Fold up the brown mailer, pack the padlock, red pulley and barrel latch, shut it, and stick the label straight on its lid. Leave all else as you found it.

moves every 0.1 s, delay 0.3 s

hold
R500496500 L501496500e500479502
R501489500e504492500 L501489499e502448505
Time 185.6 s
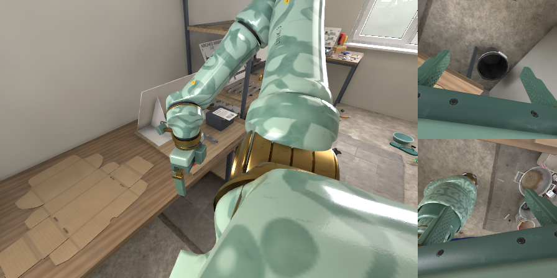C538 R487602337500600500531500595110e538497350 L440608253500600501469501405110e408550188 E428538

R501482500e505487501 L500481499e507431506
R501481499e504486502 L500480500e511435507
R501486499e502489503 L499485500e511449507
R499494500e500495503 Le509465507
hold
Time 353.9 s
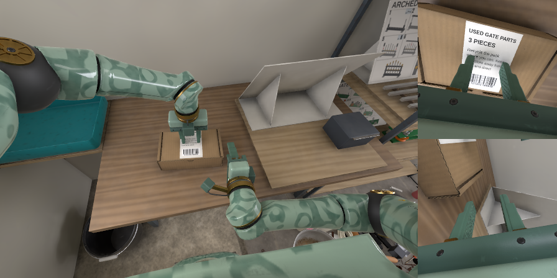C554 R520618329492528596498404528039e597597275 L486627341500600500600500507040e438535302 E491554

hold
R500500502 L499500499
L500495496
L501494481
L502496467e493483499
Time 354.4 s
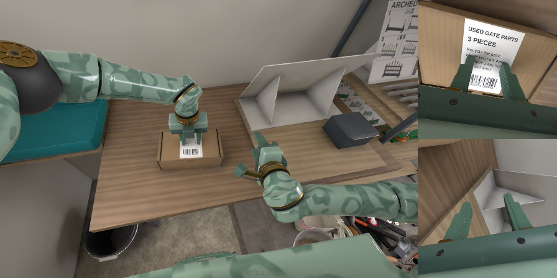C554 R537613332493538592497407538050e613585275 L486628341500600501600500507040e438536302 E491554

L501501474
L500506490
L500508499
L500507500
L500505500
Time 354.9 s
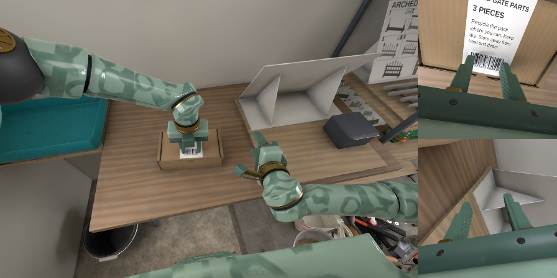C554 R537613332493538592497407537050e613585275 L487627331500600501600500507040e436530302 E491554

hold
hold
hold
hold
R500501501
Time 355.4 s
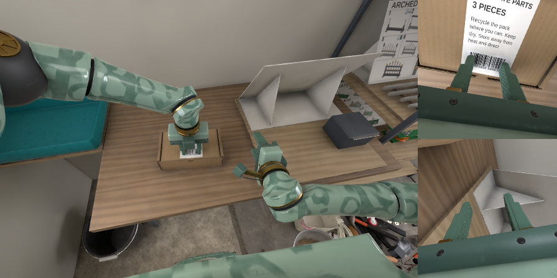C554 R537613332493538592497407537050e613585275 L487629331500600501600500507040e436532302 E491554

hold
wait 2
L498486500
L494468500499500500506
L481463500500500499500
L467470499500500498510
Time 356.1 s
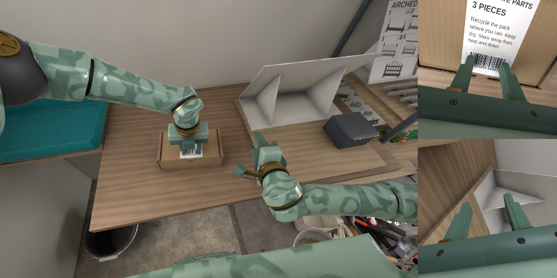C554 R537614333493538592497407537050e613585275 L487628331500600500600500507040e436532302 E491554

L459477500500500498500
L456480501499500498506
L455480500499500498500
L454480499500500498506
L455480499500500498500
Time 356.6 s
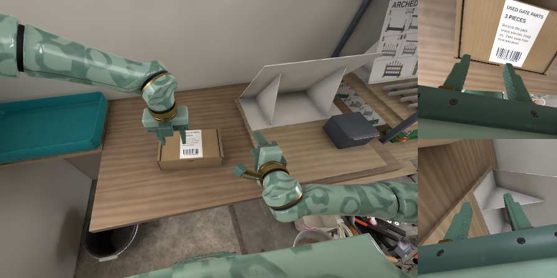C554 R537614332493538592497407538050e613585275 L472612331503600501600497507058e422520297 E491554

L455480500500500498506e460497476
L454481500500500498500
L458482500499500498500
L473488500e481501485
hold
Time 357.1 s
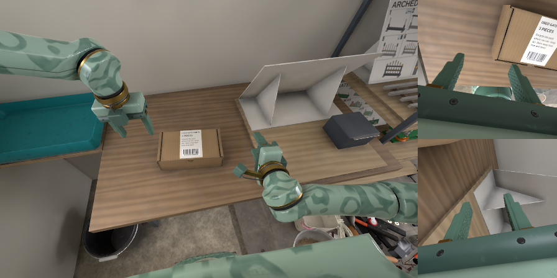C554 R537613332493538592497407538050e613585275 L448601331507600501599493507070e400514286 E491554

hold
L501500500
hold
hold
hold
